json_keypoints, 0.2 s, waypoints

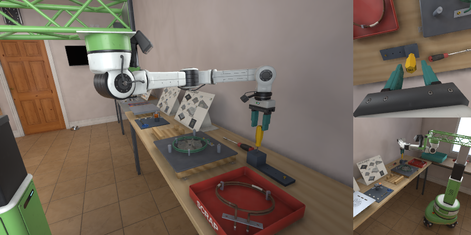R 906 -131 197, -1 1 -100, 0 100 1, 48. Base. Camera 281 -658 479, 37 88 -29, 91 -40 -5
{"arm": {"points": [906.9, -132.0, 316.5, 905.9, -165.3, 196.3, 906.1, -97.4, 196.7]}, "base": [0.0, 0.0, 0.000]}

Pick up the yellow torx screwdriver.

{"arm": {"points": [906.4, -130.9, 276.1, 906.1, -164.3, 155.9, 906.3, -96.4, 156.2]}}
